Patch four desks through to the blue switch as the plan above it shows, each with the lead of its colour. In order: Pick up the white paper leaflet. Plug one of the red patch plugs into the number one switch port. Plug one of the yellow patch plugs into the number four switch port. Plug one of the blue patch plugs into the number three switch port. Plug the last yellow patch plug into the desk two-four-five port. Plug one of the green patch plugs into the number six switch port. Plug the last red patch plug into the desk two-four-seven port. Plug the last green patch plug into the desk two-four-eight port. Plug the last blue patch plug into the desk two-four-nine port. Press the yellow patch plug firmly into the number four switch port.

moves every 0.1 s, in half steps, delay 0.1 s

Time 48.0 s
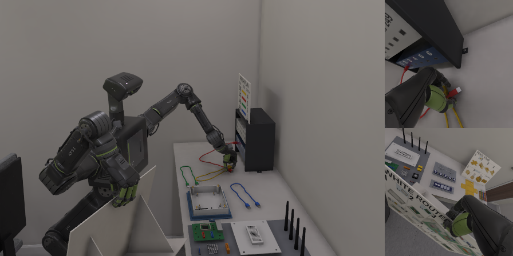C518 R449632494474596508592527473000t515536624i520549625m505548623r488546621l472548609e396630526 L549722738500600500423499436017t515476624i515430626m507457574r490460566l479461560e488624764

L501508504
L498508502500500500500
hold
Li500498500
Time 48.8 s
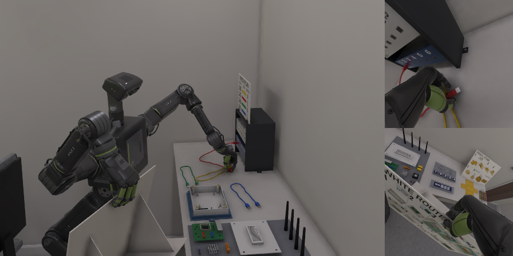C518 R449632493474596508593527473000t515536624i520549625m505548623r488546621l472548609e396630526 L549722738501600500423500436016t515475625i515432625m507457574r490460566l479461560e488624763

Lt500495500i500505500
Lt500495500
Lt500495500i500505500
Lt500495500i501506500
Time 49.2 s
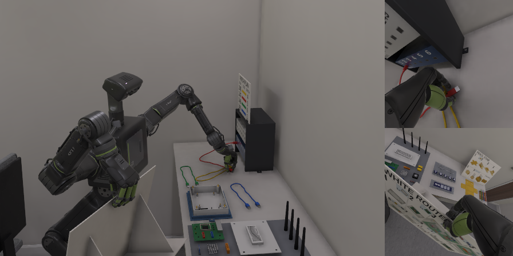C518 R449632494474596508592527473000t515536624i520549625m505548623r488546621l472548609e396630526 L550722739501600500423501436009t515469625i515434626m507457574r490460566l479461560e488624763

Lt500500499i501507500
Lt500501500i501508500
Lt500502500i501509499
Li501511499
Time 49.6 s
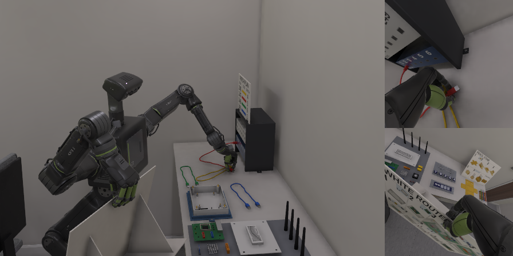C518 R449632493474596508593527473000t515536624i520549625m505548623r488546621l472548609e396630526 L550722739501600501423501436007t515469624i515437627m507457574r490460566l479461560e489624763

Li501511499
Li501510499
Lt501486496i503517494m500500499r500500499l500500499
Lt503474490i505527487m500500497r500500497l501500497
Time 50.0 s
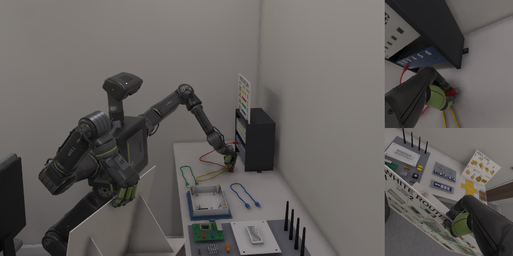C518 R449632493474596508592527473000t515536624i520549625m505548623r488546621l472548609e396630526 L550722739501600500423501436003t514469624i516445626m507456574r490460565l479461560e489624763

Lt505464484i507532481
Lm500500497r500500497l501499497
Li507534481m500500497r500500497l501500497
Lm500500497l500500498
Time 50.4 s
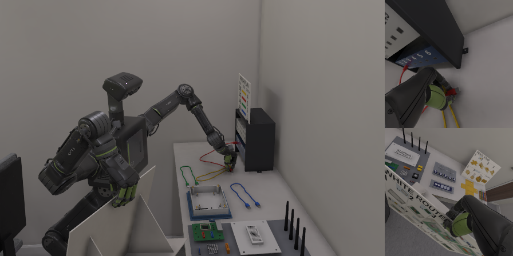C518 R449632493474596508592527473000t515536624i520549625m505548623r488546621l472548609e396630526 L550722739501600500423501436001t514467624i516445626m507456570r490460562l479461556e489624763

Lm500500497r500500497l500500498
hold
Lm500500497r500499497l500499498
hold
Lm500500497l500499498
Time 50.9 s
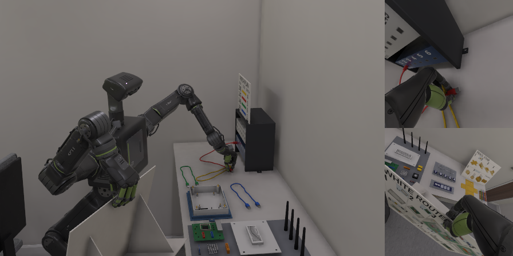C518 R449632493474596508592527473000t515536624i520549625m505548623r488546621l472548609e396630526 L550722738501600500423501436001t514467624i516444626m507456565r491459557l479460552e489624763

Lm500499498r499499499
hold
L494508503
L490500503t506466485m500499499r500499499l500499499
L483490507498502502500e485490508
L467478511500508502500e463490526
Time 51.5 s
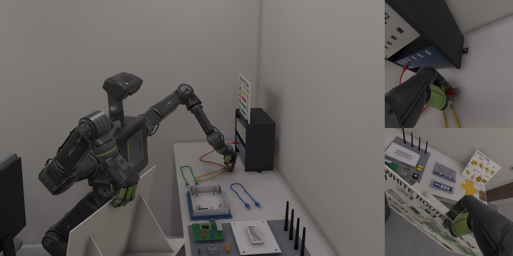C518 R449632493474596508592527473000t515536624i520549625m505548623r488546621l472548609e396630526 L549722739501600500423500436002t514466624i516444626m507455563r490458557l478459551e488624764

L449472512500514500500e441496541
L434480516500520500500e427502549
L423490516500526500500e428480535
L418498518498530500500e435452512
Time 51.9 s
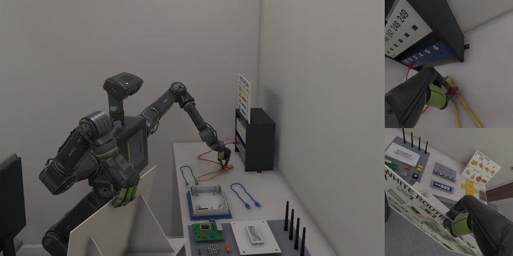C518 R449632494474596508592527473000t515536624i520549625m505548623r488546621l472548609e396630526 L537717741500600500416500446000t514464624i516446626m507454563r490458556l478458551e472621773

L415498525500530500500e437438499
L418498534500530500500e434440494
L426498545498530502500
L434498558498530502500
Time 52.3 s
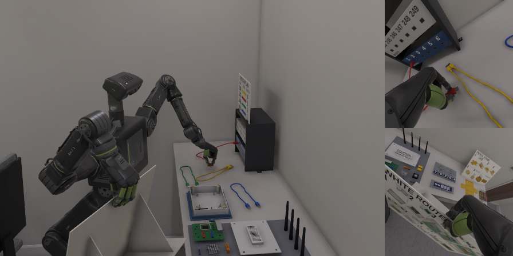C518 R449632493474596508592527473000t515536624i520549625m505548623r488546621l472548609e396630526 L520717747501600500405501468000t514465624i516446626m507454563r490458556l478458551e458609773

L439496568500530500500
L442496573500530500500
L444496573500532502500
L447500567500530502500
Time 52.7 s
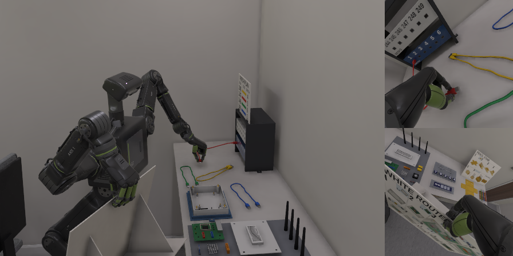C518 R449632494474596508592527473000t515536624i520549625m505548623r488546621l472548609e396630526 L506716761501600499400501491000t514465624i516445626m507454563r490458556l478458551e438606774

L454506559498526500500
L468518543498518500500t507468485i507533482r500499500
L481528525500510502500
L494526511500506502500
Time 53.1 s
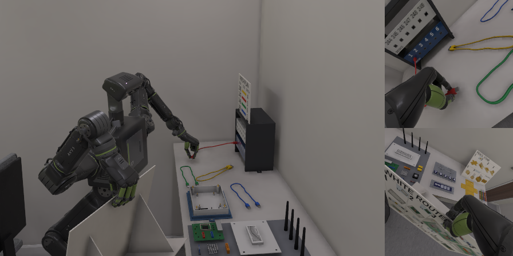C518 R449632494475596508593527473000t515536624i520549625m505548623r488546621l472548609e396630526 L497718772501600499400501508001t514465624i516445626m507454563r490457556l478458551e426613777

L501520504
L502510500
hold
hold
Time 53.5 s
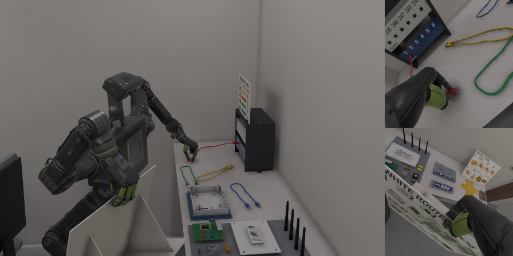C518 R449632494474596508592527473000t515536624i520549625m505548623r488546621l472548609e396630526 L497722773500600499400500510001t514466624i516444626m507454563r490457556l478458551e426615778

hold
hold
L504500499t507466484
hold
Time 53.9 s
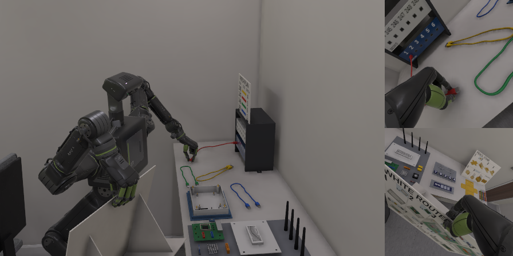C518 R449632494475596508593527473000t515536624i520549625m505548623r488546621l472548609e396630526 L497722773500600499400500510002t514466624i516444626m507454563r490457556l478458551e426615778

hold
hold
Lt504480493i503520492
Lt500498500i500502500
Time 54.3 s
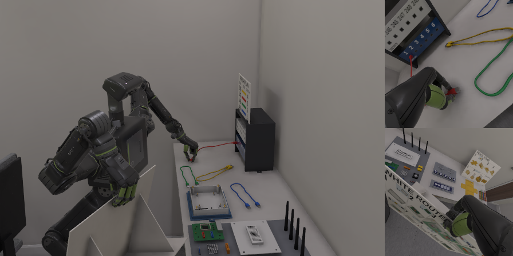C518 R449632494475596508593527473000t515536624i520549625m505548623r488546621l472548609e396630526 L497722773500600499400500510002t515466624i517444626m507454563r490457556l478458551e426615778

Lt500502500i498498500
Lt501505500i493496499
Lt501509499i498492498m500501502r500501502l500501501
Lt502519499i497475497m500502506r500503503l500501503
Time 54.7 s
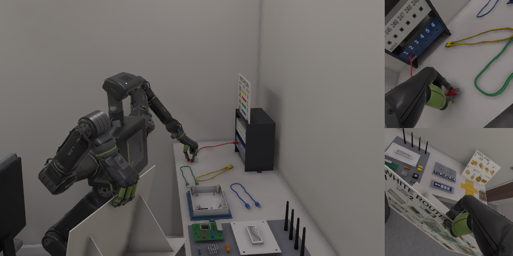C518 R449632494475596508593527473000t515536624i520549625m505548623r488546621l472548609e396630526 L497722773500600499400500510007t514471624i517443627m507455563r490457556l478458551e426615778

Lt501515500m500502507r500502506l501502506
Lt500507500i498488499m500500506r500501504
Lt500499500i500500501m499500506r500500503l500500502
Lr500500502l500500502
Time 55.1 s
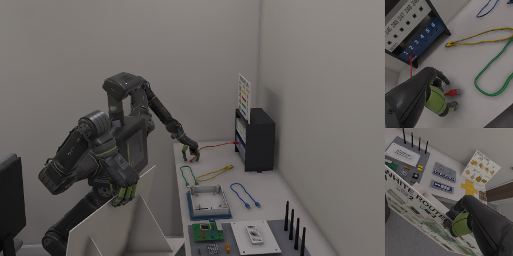C518 R449632494474596508593527473000t515536624i520549625m505548623r488546621l472548609e396630526 L497722773500600499400500510032t515485624i515420624m507457570r490459561l479461556e426615778

Lm500500503r500500502
Lr500500502
Lr500500502l500500502
Lr500500502
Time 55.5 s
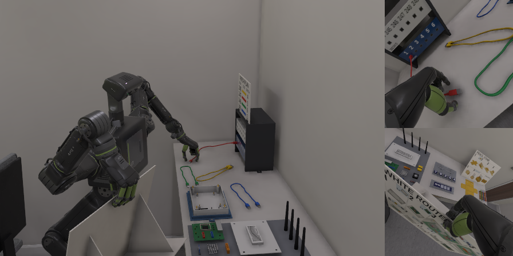C518 R449632494475596508593527473000t515536624i520549625m505548623r488546621l472548609e396630526 L497722773500600499400500510028t515483624i515423626m506456574r490460564l478461558e426615778

L502498500
L502492500
L502480500
L502468500
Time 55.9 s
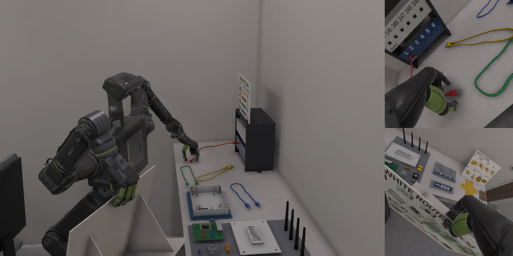C518 R449632494474596508593527473000t515536624i520549625m505548623r488546621l472548609e396630526 L497721773500600499400500510028t515483624i515423626m506456574r490460566l478461559e426613777

L508462497504502499500
L517462491508508499500
L526466486512514498500
L537470478518520497500
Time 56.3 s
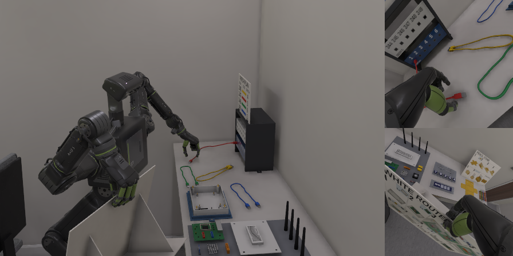C518 R449632494475596508593527473000t515536624i520549625m505548623r488546621l472548609e396630526 L498714772500600502401500512028t515483624i515423626m506456574r490460566l478461559e427608774

L545474475522524497500
L546476473523526494500
L546478473523526492500
L545476473523526491500
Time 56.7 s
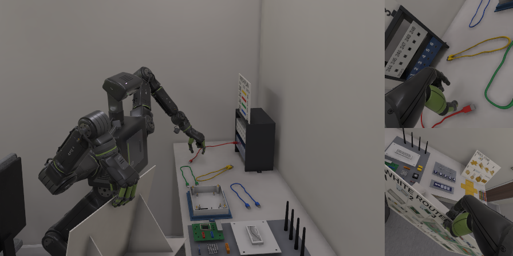C518 R449632494474596508592527473000t515536624i520549625m505548623r488546621l472548609e396630526 L507708767505598517404500529028t515483624i515423626m506456574r490460566l478461559e436601770

L545478473523524491500
L547480475523524489500
L546486473521526489500e537494492
L546494473518526487500e540500496
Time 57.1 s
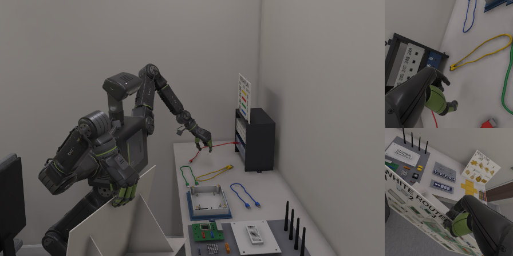C518 R449632494474596508593527473000t515536624i520549625m505548623r488546621l472548609e396630526 L519702761518592534412500548028t515483624i515423626m506456574r490460566l478461559e446597766

L546502473518526485500e543510502
Ri499483491m500497498r501496498 L548506473518526485500e541518506
L549506474520526485500
L549508474518526483500
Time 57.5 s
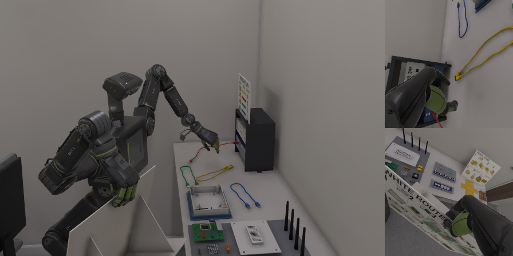C518 R449632494474596508592527473000t515536624i520549625m504548623r488546621l472548609e395630526 L530702754535584541424500565028t515483624i515423626m506456574r490460566l478461559e456599766

L547510475516524483500
L543516477514522484500
L534528483512520486500
L523542489506514489500
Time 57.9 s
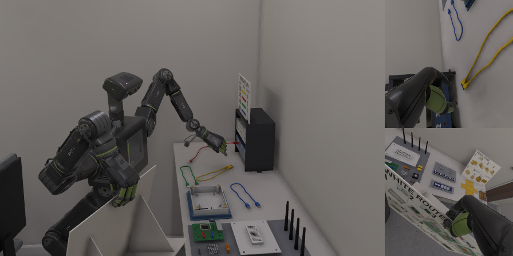C518 R449632494474596508592527473000t515536624i520549625m504548623r488546621l472548609e395630526 L540705749552574543436500577028t515483624i515423626m506456574r490460566l478461559e464608770

L512548496503506493500
L504542499e520540513
L500526500e513522506
Rm500498499r501497499 L498512500e505510503
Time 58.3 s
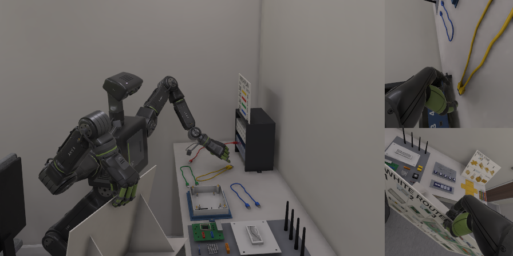C518 R449632494474596508592527473000t515536624i520549625m504548623r488546621l472548609e396630526 L543714748556570543440500580028t515483624i515423626m506456574r490460566l478461559e468617773

hold
hold
L500498502
hold
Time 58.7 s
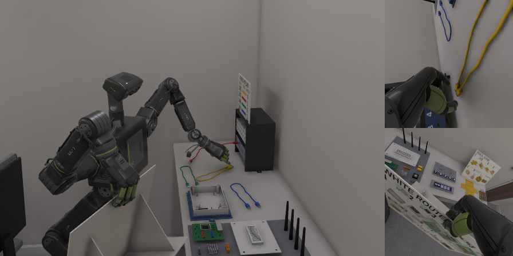C518 R449632494474596508592527473000t515536624i520549625m504549623r488546622l472548609e396630526 L543715748556570543440500580028t515483624i515423626m506456574r490460566l478461559e468617773

hold
hold
hold
L492504501
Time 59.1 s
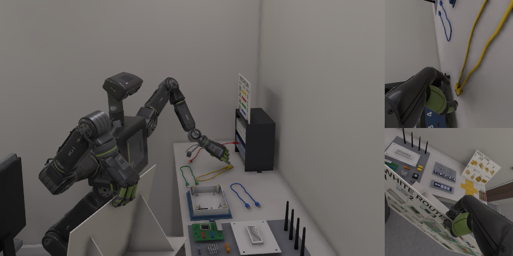C518 R449632494474596508592527473000t515536624i520549625m504549623r488546622l472548609e396630526 L543715748556570543439500580028t515483624i515423626m506456574r490460566l478461559e468617773

L484510498500502500500
L475518494
L469524493498502500500
L471528492
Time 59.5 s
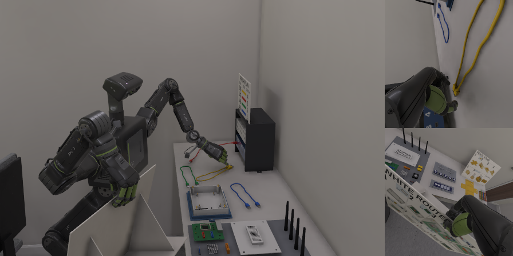C518 R449632494474596508592527473000t515536624i520549625m504549623r488546622l472548609e396630526 L540717747557570542440500580028t515483624i515423626m506456574r490460566l478461559e467618774

L479526493
Rt499524490 L487522496
L494514499
hold
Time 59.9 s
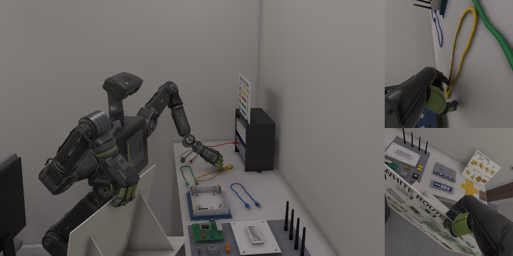C518 R449632494474596508592527473000t515536624i520549625m504549623r488546622l472548609e396630526 L535723745557571542441500581028t515483624i515424626m506456574r490460566l478461559e467624777

hold
Lt501499501
hold
hold
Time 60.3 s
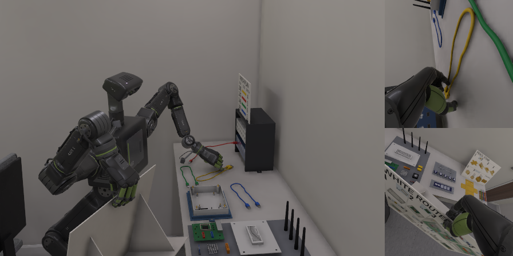C518 R449632494474596508592527473000t515536624i520549625m504549623r488546622l472548609e396630526 L534723745557571542441501581028t514483624i515423626m506456574r490460566l478461559e467624777

L504504499i500501499
L507504495i501501499
L512502486500500502500
L517502479
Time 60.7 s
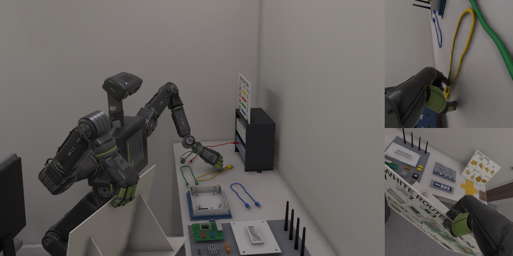C518 R449632494474596508593527473000t515536624i520549625m504549623r488546622l472548609e396630526 L535723744557571542441500580027t514483625i515425625m506456574r490460566l478461559e467624777

L519502477t502499500i500498501e516514498
L519502479t502499499e516514498
L515502482i500497501
L510504488t502499499
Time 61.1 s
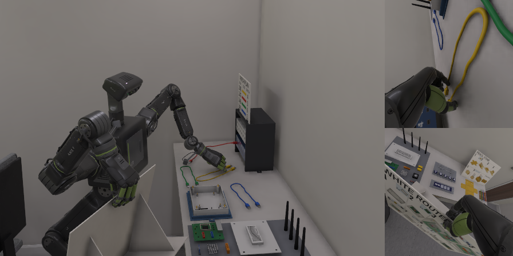C518 R449632494474596508593527473000t515536624i520549625m504549623r488546622l472548609e395630526 L539723739557571542440500580027t515483624i515425625m506456574r490460566l478461559e471627776

Lt502499500
hold
hold
Li501497500
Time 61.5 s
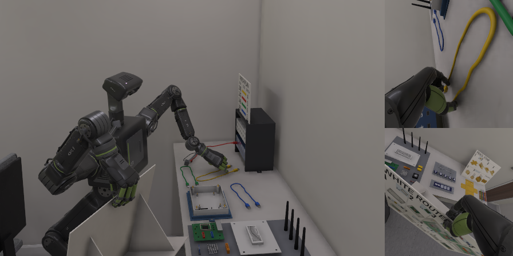C518 R449632494474596508593527473000t515536624i520549625m504549623r488546622l472548609e395630526 L540723738557571542440500580027t515483624i515424625m506456574r490460566l478461559e471628776

L503502504t501495500i501505500
L503502510t500495500i500505500
L507502517
Ri499484492m500498499r500496498 L510502527t500496500i500504500
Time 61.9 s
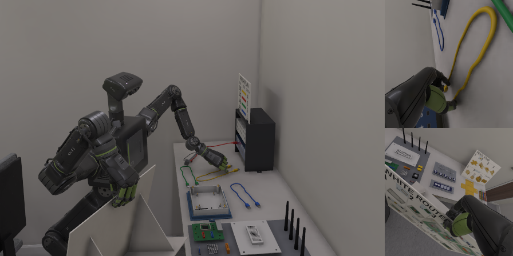C518 R449632493474596508592527473000t515536624i520549625m504549623r488546622l472548609e395630526 L540723739557571542441500580023t515480624i515426625m506456574r490460566l478461559e471628776

L515502534t501489498i502512498m500500499r500500499l501500499
L517502534t503477494i504524493m500500497r500500497l501500497
L519502530t503472490i505529489
Rr501496497 L518502526t499509502i498491502m500500501r500500502l500500501
